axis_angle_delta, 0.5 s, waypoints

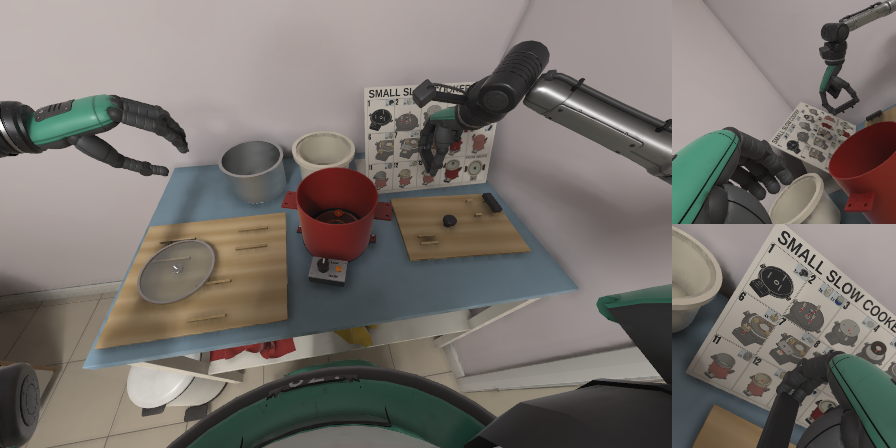R 492 -290 211, 0 0 -100, 99 -17 0, 66, tips 15 6 125, 24 87 125, 6 87 125, -10 43 56, -22 42 51. L 451 205 293, 20 -55 -81, -26 77 -59, 40, tips 15 -19 124, 20 -74 125, 4 -74 125, -12 -75 122, -27 -77 109. Base. Head -9 48. Camera 102 -12 514, 61 -10 -79, -16 -99 1

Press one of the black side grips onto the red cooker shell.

right position: 0.1 18.8 0.2; rotation: 0.04 -0.02 -1.00 5.2; gripper: 5.1; thumb: 0.2 3.2 -0.4; index: -0.1 -1.7 -0.1; middle: 0.0 -1.8 -0.3; ring: 0.0 -0.1 0.0; little: 0.0 0.0 0.0
left position: 0.0 0.0 0.0; gripper: 4.0; thumb: 0.0 0.1 0.0; index: 0.0 0.1 0.0; ring: 0.0 0.0 0.0; little: 0.0 0.0 0.0
base: 0.0 0.0 0.0
